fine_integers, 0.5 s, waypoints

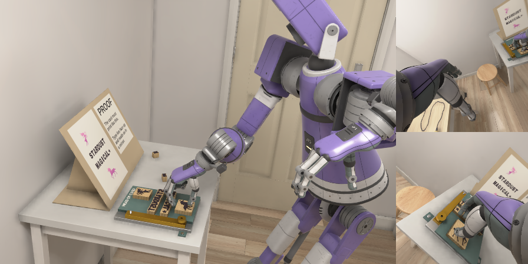R 421 -63 66, 1 0 -100, 96 -29 0, 35, tips 14 22 125, 24 72 125, 6 72 126, -10 40 66. L 269 359 362, 0 0 -100, -98 17 0, 96, tips 15 12 123, 21 -106 124, 4 -106 125, -13 -107 122. Base. Camera 746 893 747, -32 -86 -40, -94 32 8
42114,-6256,6550,25239,18698,110,3503,1450,2171,12461,2364,7165,12538,621,7182,12564,-1008,4035,6569,26911,35947,36245,-20175,24058,2,9600,1505,1201,12308,2106,-10570,12422,398,-10623,12529,-1253,-10689,12155,0,0,0

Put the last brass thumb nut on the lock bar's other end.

38526,-26825,7231,25843,17743,-119,3495,1461,2157,12460,2350,7111,12551,621,7162,12563,-1011,4064,6515,26882,35887,36293,-20171,24046,13,9600,1501,1197,12309,2111,-10564,12424,397,-10618,12530,-1256,-10692,12154,-4,0,0
